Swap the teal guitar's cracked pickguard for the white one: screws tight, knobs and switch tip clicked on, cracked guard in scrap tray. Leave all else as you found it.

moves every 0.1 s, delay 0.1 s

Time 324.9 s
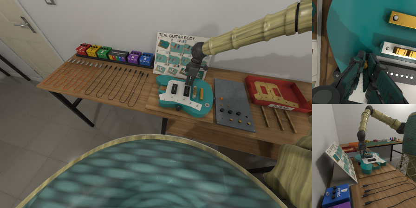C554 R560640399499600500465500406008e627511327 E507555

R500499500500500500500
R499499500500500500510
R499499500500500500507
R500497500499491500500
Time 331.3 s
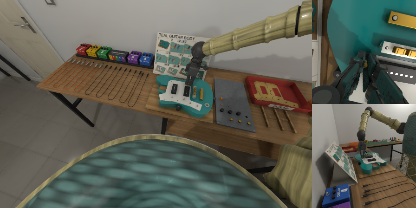C554 R560639399499600500465500406008e629514327 E507555

R500501500500500500510
R500501500500500500507
hold
R499500500
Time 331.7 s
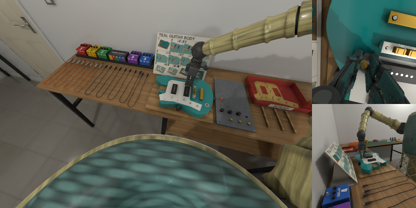C554 R560639399499600500465499406016e629514327 E507555

R499498500500492500500e504504500
R499493500500471500500e511509497
R500490499500454500500e519518495
R500493499500449500500e520522496
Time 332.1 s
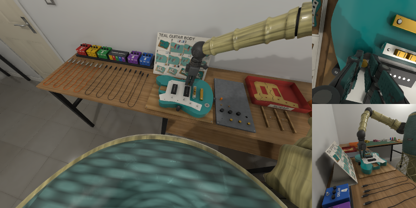C554 R560638399499600500485499401015e631516327 E507555

R500498500500448500500e515519498
R500500501500448500500e511516499
R499500500500449500500
R500499500500450500500e508513500
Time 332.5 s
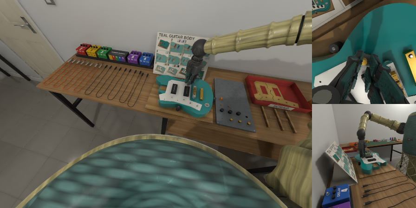C554 R560636399500600499560500420015e638524325 E507555

R500500499500450500500
R500501500500450500500e507513500
R499500500500449500500
R499500500500449500500e507512499
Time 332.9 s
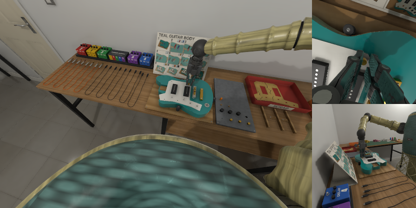C554 R560636399500600500599500484015e642529325 E507555

R499499500500450500500
R500500499500450500500e506511499
R500500500500450500500
R500500500500450500500e504509500
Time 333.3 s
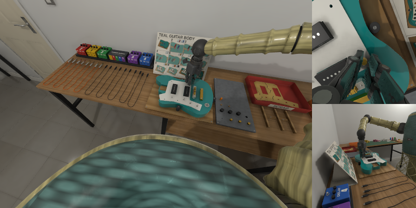C554 R560636399500600500582501558015e644534325 E507555

R499500500500449500500e505511500
R499500499500449500500
R500500500500450500500e504508499
R500500500500450500500
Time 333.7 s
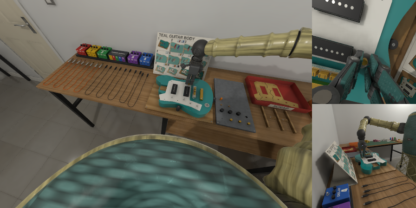C554 R560637399500600500518500598015e646538325 E507555

R500500500500450500500e504508499
R499499500500450500500e503508500
R499500500500450500500e503509500
R500500500500450500500
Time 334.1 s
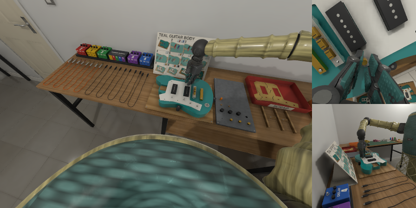C554 R560636399500600500445500583015e647541325 E507555

R500502500500450500500e503508500
R499506500500449500500
R499510499500451500485e502510501
R499507499500469500500e501508501
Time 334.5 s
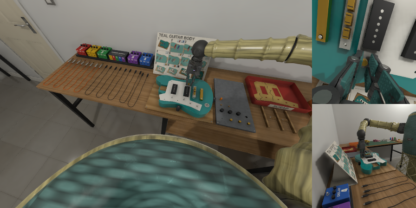C554 R560638399500600500402500521015e648545325 E507555

R500502500500489500500e501504500
hold
R500500499500503500500
R500500499500520500500
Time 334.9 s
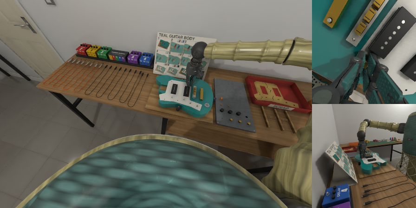C554 R560639399500600500400500493008e649547325 E507555

R500500499500540500500e498496501
R500500499500549500500
R500500499500551500500e497495501
R500500499500552500500
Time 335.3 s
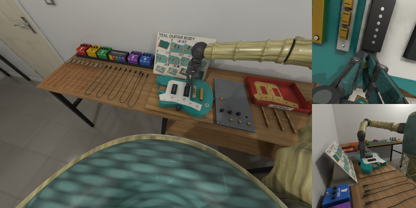C554 R560640399499600500409499541008e648545325 E507555

R500500499500552500500e497494501
R500500499499552500500
R500500499499552500500e497494501
R500500499500552500500
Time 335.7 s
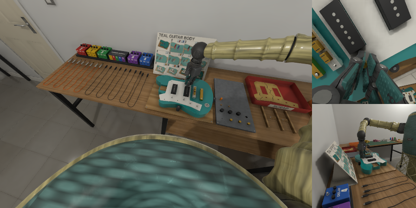C554 R560640399499600500464500593008e647542325 E507555

R500500499500551500500e496494501
R500500499500551500500
R500500499500552500500e496493501
R500500500499552500500
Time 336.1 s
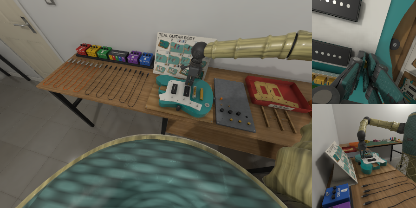C554 R560639399499600500540500592008e646538325 E507555

R500500500499551500500e496492501
R500500499500550500500
R500500499500551500500e495491501
R500500499500551500500e495492501
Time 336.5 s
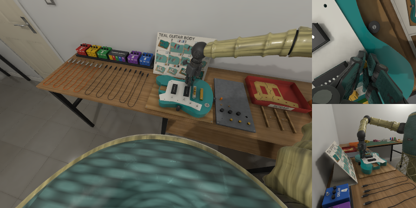C554 R560639399499600500593501537008e644535326 E507555

R500500500500551500500e494491501
R500500500500551500500e494490501
R500500500500551500500
R500500500500550500500e493489501
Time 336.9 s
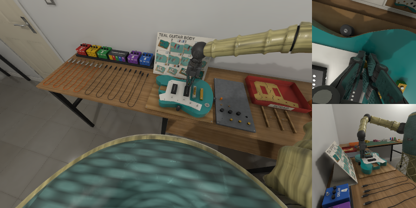C554 R560639399499600500592501460008e642531326 E507555

R500500500500551500500
R500500500500551500500e492488501
R500500500500550500500e492489501
R500500500500551500500e491488501
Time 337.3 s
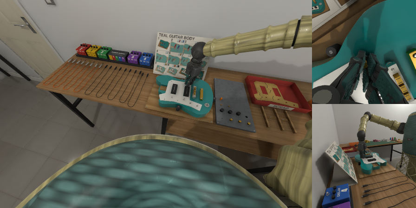C554 R560639399499600500538500407008e638525326 E507555

R500500500500551500500
R500500500500539500500e491488501
R500500500500519500500
hold
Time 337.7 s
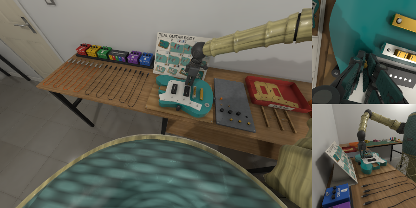C554 R560639399499600500469500405008e634520327 E507555

hold
R500500500500500500510
R500500500500500500507
hold
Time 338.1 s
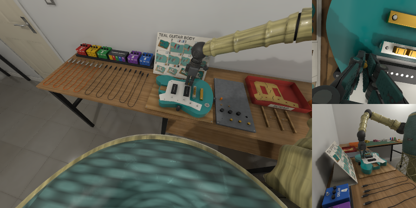C554 R560639399499600500465500406012e634519327 E507555

hold
R499499500500497499500e503504500
R499494500500479500500e510512498
R499490500500459500500e514512495
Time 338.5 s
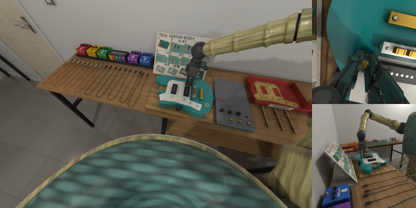C554 R560639399500600500467500406015e635520327 E507555

R501492499500451500500e511512497
R500496499500451500500e509513499
R499499500500451500500e507513500
R499501500500451500500e506514501
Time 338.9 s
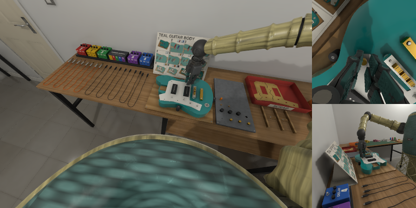C554 R560636399499600500534500406015e640526325 E507555

R500500500500451500500
R500499500500451500500e506512500
R499500500500451500500
R499500500500452500500e505511500
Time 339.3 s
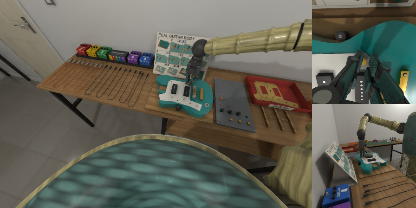C554 R560636399499600500589501454015e643531325 E507555

R500500499500452500500
R500500499500451500500e505509499
R500500500500451500500e504510500
R500500500500451500500e504510500
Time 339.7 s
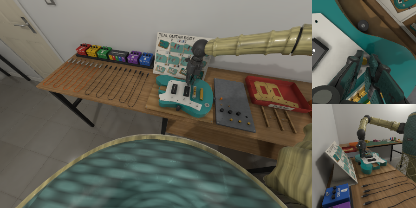C554 R560636399499600500596501527015e645535325 E507555

R499504500500465500500
R499510500500484500500
R499510500500495500500
R499504500500499500485
